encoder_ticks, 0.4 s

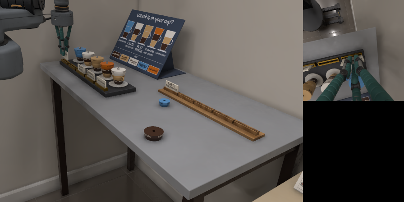R joints -25 -33 66 51 -17 70 7, 471 508 74, 0 7 -100, -50 86 6, 10. Torso joints 834. Base. Camera -19 -889 444, 55 74 -39, 81 -58 5
1767,1673,2803,2628,1855,2841,2129,10,834,0,0,2048

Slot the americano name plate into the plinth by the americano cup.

1763,1682,2810,2620,1859,2846,2125,0,834,0,0,2048
